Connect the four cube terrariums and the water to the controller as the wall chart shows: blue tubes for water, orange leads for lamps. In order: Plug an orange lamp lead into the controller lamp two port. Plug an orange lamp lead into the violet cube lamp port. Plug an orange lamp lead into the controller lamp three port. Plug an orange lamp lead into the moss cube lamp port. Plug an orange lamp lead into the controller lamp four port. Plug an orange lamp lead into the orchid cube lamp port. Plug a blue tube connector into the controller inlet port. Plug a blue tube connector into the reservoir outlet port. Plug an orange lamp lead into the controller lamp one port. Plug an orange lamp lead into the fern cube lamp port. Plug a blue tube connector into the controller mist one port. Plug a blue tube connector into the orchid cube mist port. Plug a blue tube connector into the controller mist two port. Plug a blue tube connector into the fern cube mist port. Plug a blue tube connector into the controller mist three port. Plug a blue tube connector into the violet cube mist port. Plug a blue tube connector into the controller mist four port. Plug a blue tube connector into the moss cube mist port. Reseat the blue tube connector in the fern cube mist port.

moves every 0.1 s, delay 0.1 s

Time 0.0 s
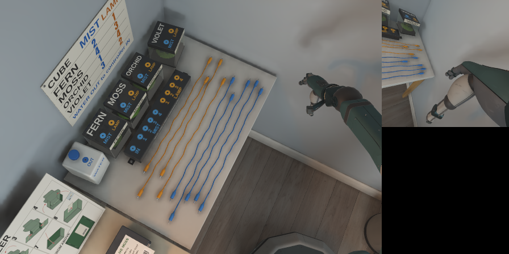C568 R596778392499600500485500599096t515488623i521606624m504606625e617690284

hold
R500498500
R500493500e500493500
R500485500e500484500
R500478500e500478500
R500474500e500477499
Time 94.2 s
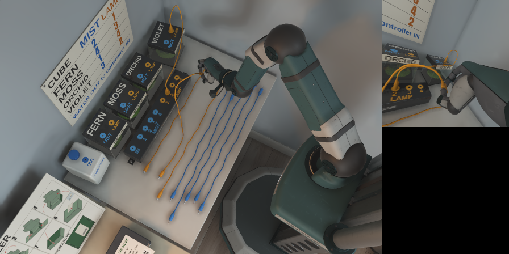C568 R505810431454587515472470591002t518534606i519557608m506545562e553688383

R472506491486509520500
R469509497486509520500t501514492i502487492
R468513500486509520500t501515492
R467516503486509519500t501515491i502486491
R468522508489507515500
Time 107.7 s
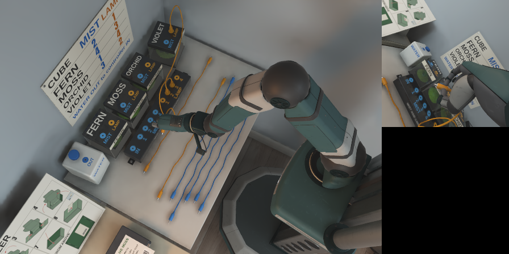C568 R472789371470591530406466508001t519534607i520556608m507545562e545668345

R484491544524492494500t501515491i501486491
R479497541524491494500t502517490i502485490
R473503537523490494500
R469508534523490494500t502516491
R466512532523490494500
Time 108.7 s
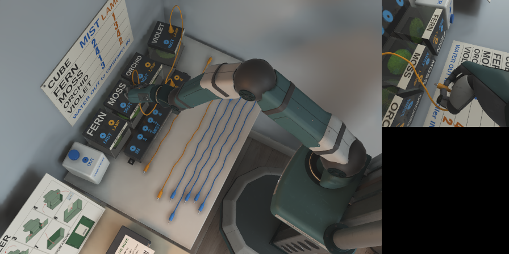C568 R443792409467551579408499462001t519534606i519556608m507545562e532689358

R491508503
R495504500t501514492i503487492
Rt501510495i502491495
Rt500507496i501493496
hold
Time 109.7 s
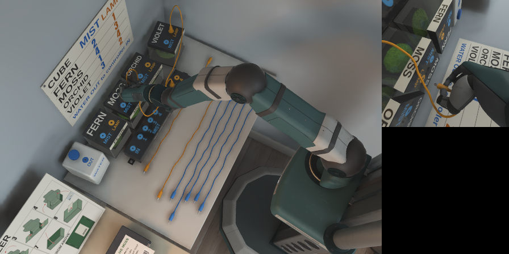C568 R438796412466549580408500461001t519534606i519556608m507545562e529695360

R500514500502500503500
R500515500502500503500
R500513499502499503500
R500510499502499502500
R500507500
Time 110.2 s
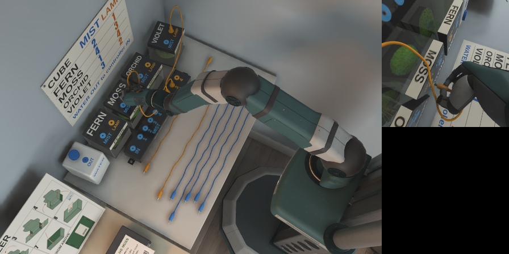C568 R438802412463545582408497460001t519534606i519556608m507545562e527702361

R500505500
R500504500
R500504500
R501505500500500500500
R501505500t500509496i502491496
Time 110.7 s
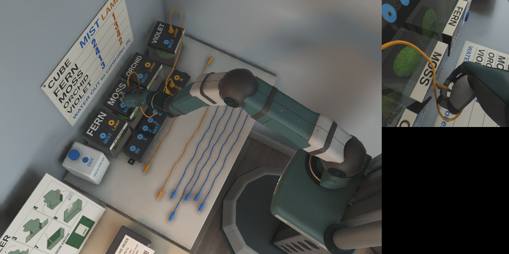C568 R438805412463544582408497460001t518534606i519556608m507545562e526704361

Rt500510495i502490495
Rt501512494i502489493
Rt501513493i502487492
Rt502515492i502486491
Rt502516491i501484490
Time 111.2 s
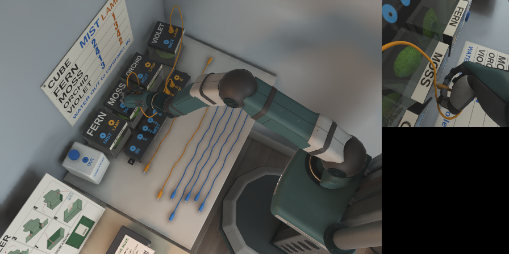C568 R438805412463544582408497460001t517535606i521556608m507545562e526705361

hold
hold
hold
R500504500t503517490i504483489
R500507501t503518489i504482488
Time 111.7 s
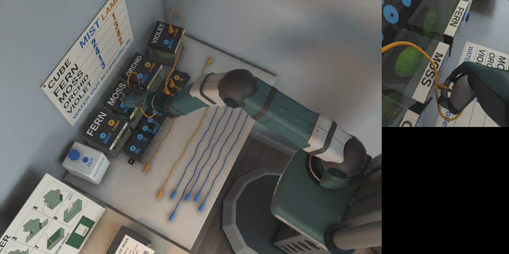C568 R438805412463544582408497460001t517535606i519556608m507545562e526705361

R501509501
R501509501
R501510500
R501510500
R501511501
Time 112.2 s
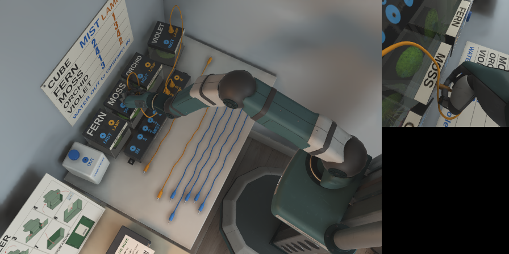C568 R438807412463544582408496460001t516535606i518556608m507545562e525706362

R501508501
hold
hold
hold
R501503500t504516491i504484490m500500501
R501498500t503507497i502495495m500499505
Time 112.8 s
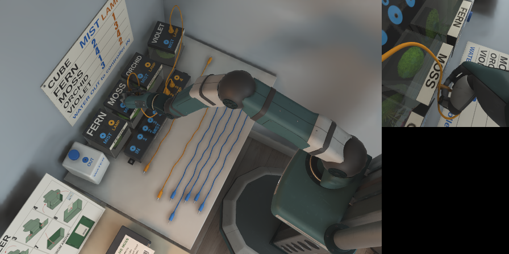C568 R438807412463544582408496460001t516535606i518556608m507545562e525707362

R501497501t501495500i499507499m500497508
Rt501492501i499512499m500499507
Rt500491502i498512500m499500506
Rt500493501m499501505
R500500500t500497500i500502501
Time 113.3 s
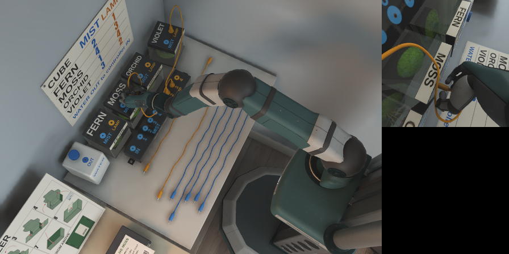C568 R438806412463544582408497460013t517527607i517568607m506543572e525706362

Rm500500502
Ri500499500
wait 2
R505494489500499500500t500502499i500498499
R510488478500498500500t500505499i500496499m500500498
R516482467500496500500t500502499i500498500m500500499
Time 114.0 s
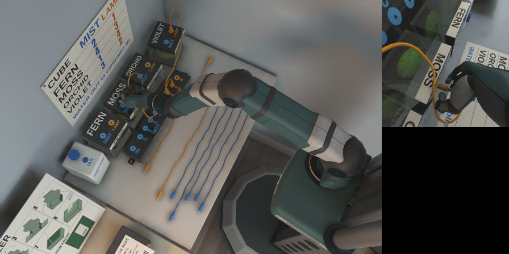C568 R439806410463544582409497460015t517526607i517568607m506543574e526704361

R519478461500496500500t500504499i500496499m500500498
R524475462500496500500t500499500i500499500m500500501
R529475468500497500500i500501501
R537481484498501499500t500498501
R544490502496505499500
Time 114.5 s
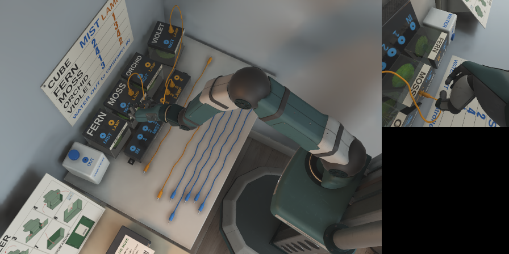C568 R450794392457544579412497453011t517529606i518565607m506543573e531687353

R548498516495508499500
R548504523495510498500
R547507525495510498500
R546507526495511499500
R547508527494512499500
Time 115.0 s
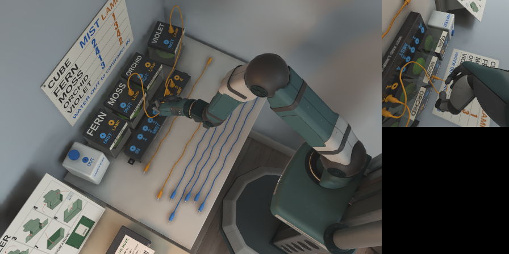C568 R474793399468551580406495466012t517528606i518567608m506543574e539679357

R547508527494512499500
R546508528494513499500
R544509530494513499500
R539511535495513499500
R533514540494513499500
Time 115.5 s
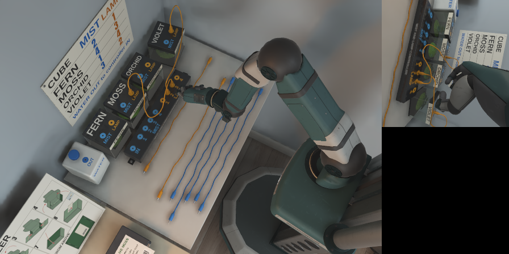C568 R498798413487560579401494488012t517528606i518567608m506543574e546678367

R525517545494513500500
R518518548494512500500
R513519550495511501500
R511519550495511501500
R511520549495510501500
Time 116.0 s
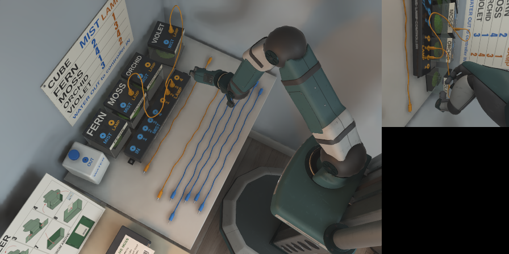C568 R510807436504568573401494511012t517528606i518567608m506543574e552685380

R510520549495510501500
R509523547495509501500
R509526544495508501500
R507530534496506501500
R504533523498504501500
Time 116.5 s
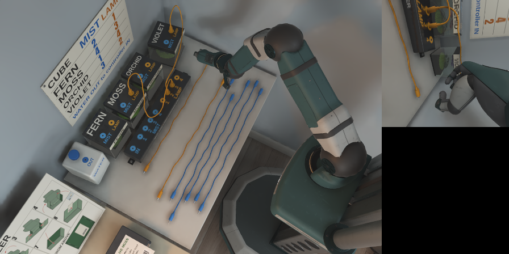C568 R515819461515575564404495529012t517528606i518567608m506543574e555698391

R501529511499502500500
R500521503
R500512500
R500506499
hold
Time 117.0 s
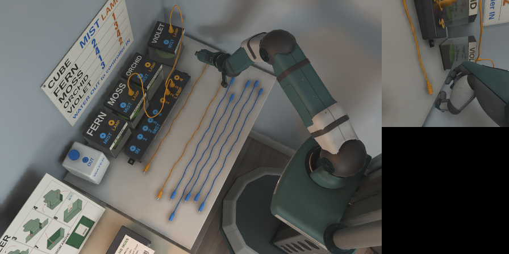C568 R516832467518577562406496533012t517528606i518567608m506543574e555711396

hold
R499499500
hold
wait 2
R501504502
R502509504500501500500
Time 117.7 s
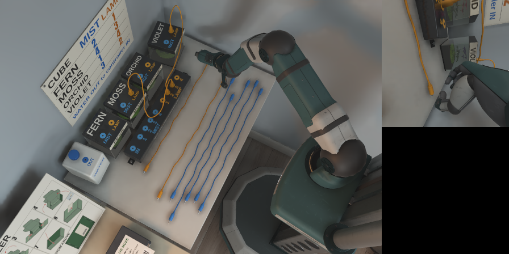C568 R516833467518577562406495533012t517528606i518567608m506543574e555711396

R503515505
R503518504
R501517502
R500514501
R500510500
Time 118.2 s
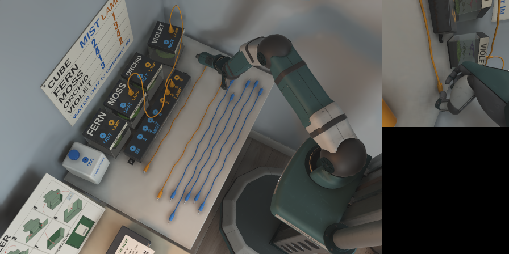C568 R517841469518577562406496534012t517528606i518567608m506543574e555718398

R500507500
hold
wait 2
Rt501505501i500495500
Rt501505500
Ri500495500
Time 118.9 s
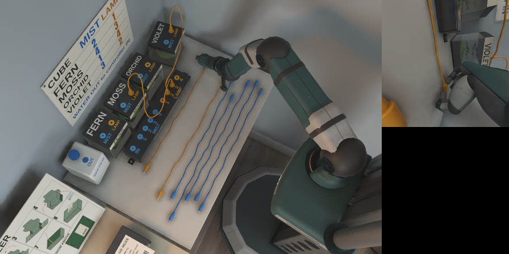C568 R517843469518577562406496534011t516528606i517566608m506543574e555721398

Rt501502500i501495500
Ri501495500
Rt501497500i501494499
Rt500496500i500494500
Rt500499500i500499499
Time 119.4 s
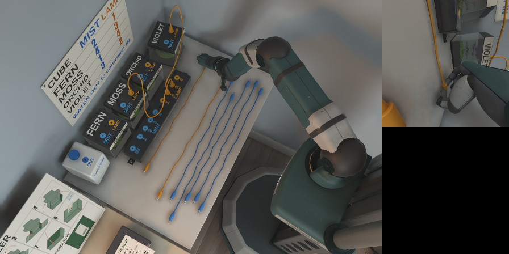C568 R517843469518577562406495534004t517532606i518559608m506543574e555721398

Rt501506498i501496497m500500499
R501501500500500500500t502513495i502491494m500500497
Rt502516493i503487492
Rt502513494i502488493m500500497
Rt502514493i503487492m500500497
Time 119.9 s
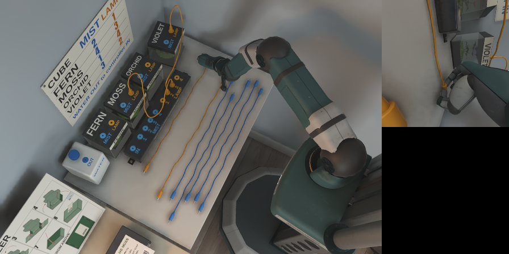C568 R517843469518577562406495534002t517533606i519557607m506543572e555721398

Rm500500497
R500502500t502515492i501485491m500500497
Rm500500497
hold
R500495500m500500497
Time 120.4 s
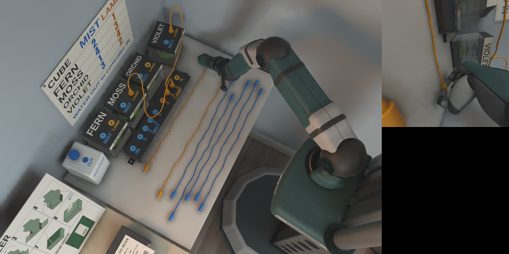C568 R517843469518577562406495534002t517534606i519557608m506543567e555721398

R500482500
R500468498499503504500t502514492i502486492m500501497
R500457493496506509500t501510495i501490495
R500459489494510513500t501508496i501492496
R500467487492512516500t501510495i501490494m500501499
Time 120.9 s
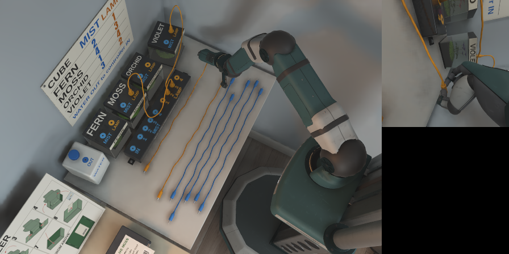C568 R517831467516579559408491538002t517533607i519557608m506544563e556710396

R500475485491513517500t501511493i502489493
R499479485491513518500t502513493i503488492
R498481484491513518500t502512493i503489493
R497483483491513518500t501510494i502490494
R495486481491512519500t500507496i500493496
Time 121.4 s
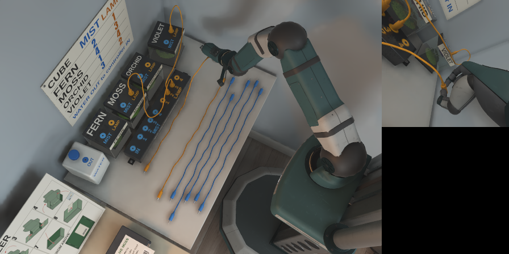C568 R516818459502590543425473560002t518534607i520556608m506545562e558696392

R492490480490512519500t501506497
R490493479490511519500t502507496i501491495
R489494478490510519500t502509495i502490494
R488494477490510519500t501507496i502491495
R488494478489510519500t501509495i502490494
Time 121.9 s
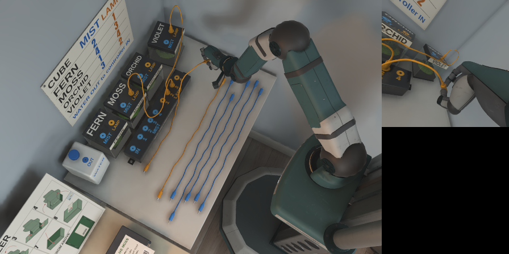C568 R511812447477593528451464580002t518534607i519557608m506545562e557690388

R487495479489510519500t501508496i502492495
R487497480489509518500
R485499484488509519500i500492495
R482502489488509519500t501509495i501490494
R479505495488509519500t501508496i501492495
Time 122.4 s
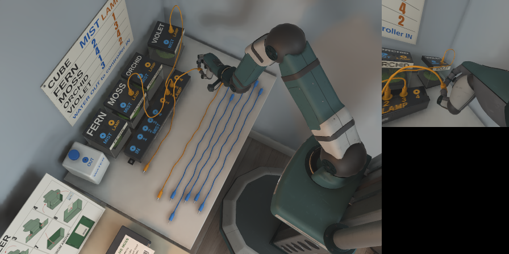C568 R504810436450585515479471593002t518534607i519557608m506545562e553690385

R477509499488509518500t501509495i502490495
R476511502487509518500t501511494i501489493
R475514504487509518500t502513493i502488492
R475519508489508516500t502514492i502486491
R476525512492506512500t502516490i504485490
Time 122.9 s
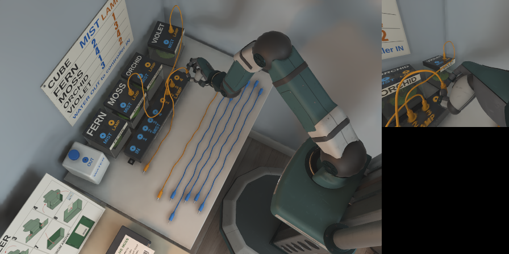C568 R491814435427567508502491600002t518533607i518557608m506545562e547699385

R480525513495503507500i503485490
R487520511498501503500
R493513508
R498507504500500500500
R500503502t501512493i502488492
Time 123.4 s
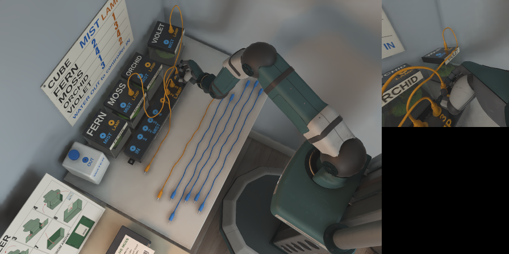C568 R481824440419559506508500600002t518534607i520557608m506545562e542713387

Rt500507496i500492495
Ri501493496
hold
hold
hold
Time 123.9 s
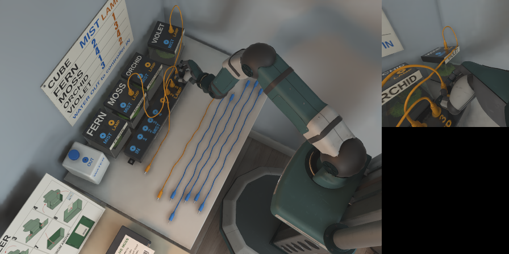C568 R481825441419559506508500600002t518534607i518557608m506545562e542714387

R501504500503499500500
R501509499506498500500
R501509499505498500500
R500506499
R500504500501500501500
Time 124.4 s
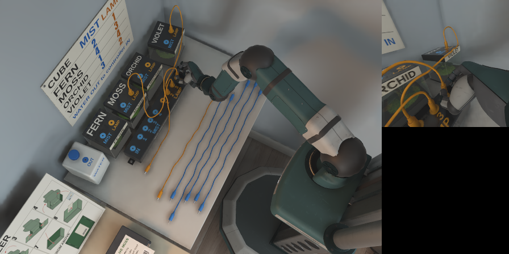C568 R481828441419559508506494600002t518534607i518557608m506545562e542717388

R501505500
R501505500500500500500
R500504500i502492495
R500504500t500509495i502490494
Rt500511494i502489493
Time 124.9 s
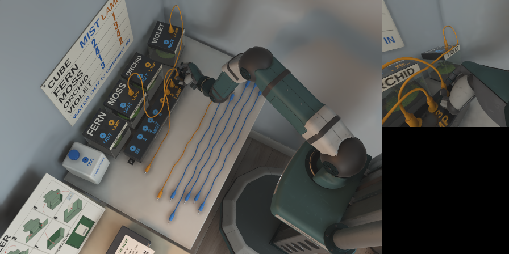C568 R481830441419558509506494600002t518534607i518557608m506545562e542720388

Rt500512493i502488493
Rt500514492i503486492
Rt500515491i503485491
hold
hold
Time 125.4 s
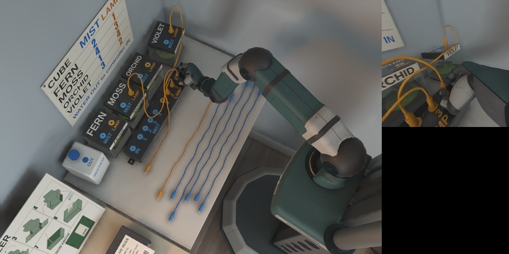C568 R481830441419558509506494600002t518534606i519557608m506545562e542720388

hold
hold
R500504500t501517490i503484489
R500506500t501518489i504483488
R500508499
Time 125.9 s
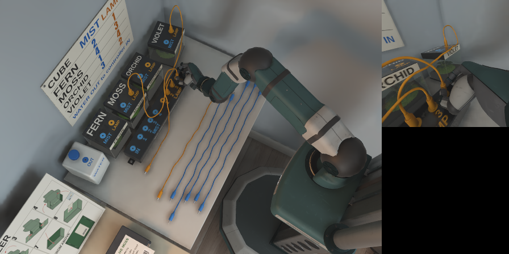C568 R481830441419558509506493600002t519534607i519557608m506545562e542720388

R500509499
R500510499
R500510499
R500509499
R500508499
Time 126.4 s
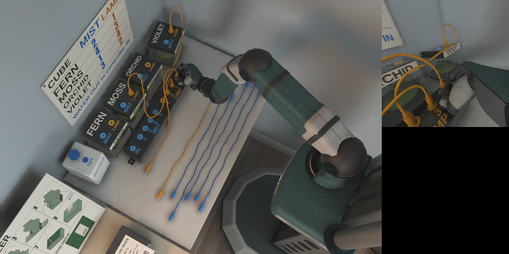C568 R481832441419558509506493600002t521533607i519556607m506545562e541722388

R500506499
hold
hold
R500501499t499510495i502491495
R500497499t499500500i500499500
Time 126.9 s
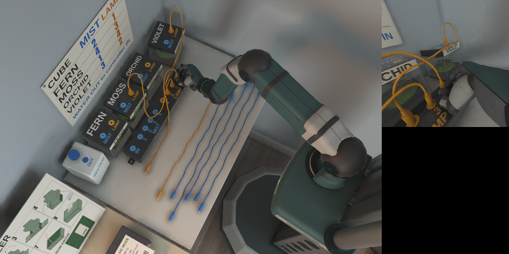C568 R481833441419558509506493600002t521533607i519556607m506545562e541723389

Rt500498500i500502500
R500497499t500495501i499504499
Rt499491500i498511499m500499503
Rt498493501i498512500m500499506
Rt498497499i499507500
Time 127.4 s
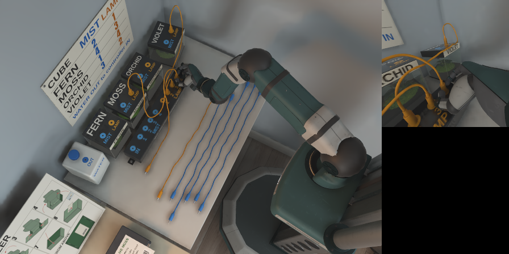C568 R481832441419558509506494600012t520527607i518564607m506545564e541721388

Rm500500506
Rt499501499i500499500m500500506
hold
Rm500500503
hold
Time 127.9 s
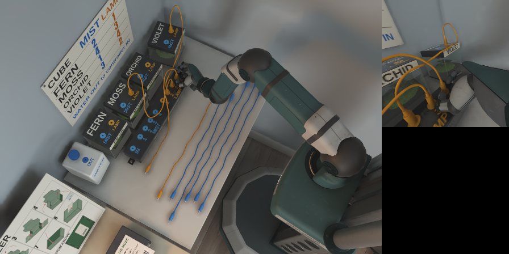C568 R481832441419558509506494600015t518526606i517568607m506544573e541721388

R502499500t499494500i499506500m500500501
R510493499500501500500t498487507i498517510
R521485497500503500500t498482515i498526518
R532477495500504500500t499477516
R537472493500505500500t502484511
R539470489500504500500t501492504i501502501
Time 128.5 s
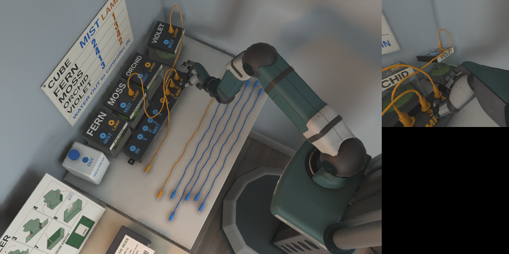C568 R489826440419558511510494599046t516507620i515594624m506544574e544714389

R535470483500503500500t499498501
R522473471499500498500t498499500
R507477460498496496500
R494482454497492495500
R485486452497490494500
